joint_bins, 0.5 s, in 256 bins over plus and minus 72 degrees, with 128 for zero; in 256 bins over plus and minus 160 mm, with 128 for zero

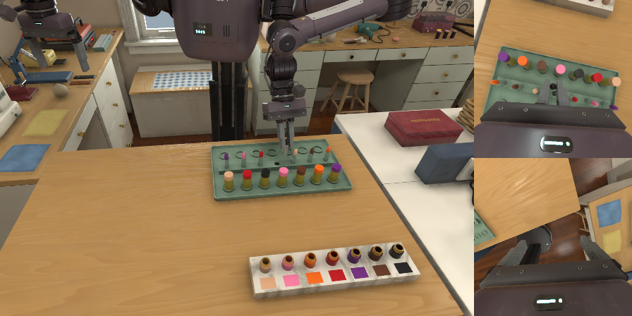R joints -16 140 24 106 -73 45 132, 445 -324 1184, 0 0 -100, 0 -100 0, 110. L joints 116 61 -123 136 -77 -27 7, 422 273 995, 44 20 -88, 42 -91 0, 12. Torso joints 771. Base. Camera 1072 242 1500, -74 -13 -66, -18 98 1

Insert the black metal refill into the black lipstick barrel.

128 128 128 128 128 128 128 255 133 146 127 99 143 138 74 0 128 128 128 128
